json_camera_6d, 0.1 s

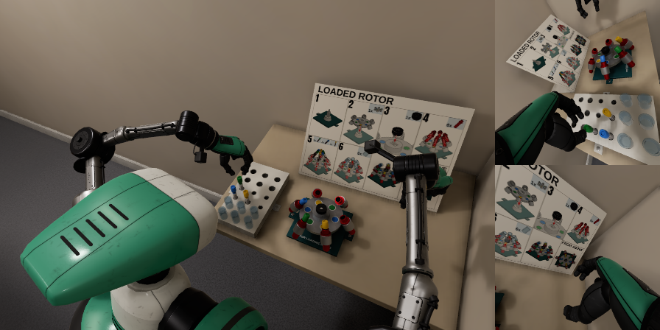R 400 72 766, 13 67 73, 76 -54 36, 59, tips 15 10 124, 24 83 126, 6 84 125, -10 40 66, -21 39 59. L -29 18 966, 12 68 72, -97 23 -6, 19, tips 15 -30 124, 24 -64 126, 6 -63 125, -10 -40 66, -21 -39 59. Base. Camera 806, -12 -67 -73
{"right": {"position": [0.400, 0.072, 0.766], "rotation": [-0.640, -0.506, 0.578, 0.758, -0.542, 0.364], "gripper": 0.059, "thumb": [0.015, 0.010, 0.124], "index": [0.024, 0.083, 0.126], "middle": [0.006, 0.084, 0.125], "ring": [-0.010, 0.040, 0.066], "little": [-0.021, 0.039, 0.059]}, "left": {"position": [-0.029, 0.018, 0.966], "rotation": [0.207, 0.694, -0.690, -0.971, 0.232, -0.058], "gripper": 0.019, "thumb": [0.015, -0.030, 0.124], "index": [0.024, -0.064, 0.126], "middle": [0.006, -0.063, 0.125], "ring": [-0.010, -0.040, 0.066], "little": [-0.021, -0.039, 0.059]}, "base": [0.000, 0.000, 0.000]}

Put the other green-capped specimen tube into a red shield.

{"right": {"position": [0.401, 0.072, 0.766], "rotation": [-0.640, -0.506, 0.579, 0.758, -0.541, 0.364], "gripper": 0.059, "thumb": [0.015, 0.010, 0.124], "index": [0.024, 0.083, 0.126], "middle": [0.006, 0.083, 0.126], "ring": [-0.010, 0.040, 0.066], "little": [-0.021, 0.039, 0.059]}, "left": {"position": [-0.029, 0.025, 0.977], "rotation": [0.218, 0.697, -0.683, -0.968, 0.244, -0.059], "gripper": 0.019, "thumb": [0.015, -0.030, 0.124], "index": [0.024, -0.063, 0.126], "middle": [0.006, -0.063, 0.125], "ring": [-0.010, -0.040, 0.066], "little": [-0.021, -0.039, 0.059]}, "base": [0.000, 0.000, 0.000]}
